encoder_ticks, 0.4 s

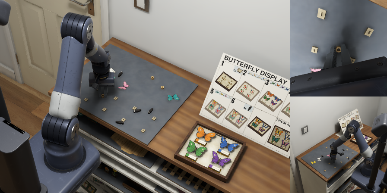R joints -16 39 103 0 37 160, 438 108 24, 1 0 -100, -59 81 0, 14. Torso joints 527. Base. Camera -619 -777 1443, 59 37 -72, 55 -83 3
1868,2496,3218,2050,2472,3864,14,527,0,0,2048

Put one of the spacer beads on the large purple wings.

1873,2468,3218,2050,2501,3857,0,527,0,0,2048
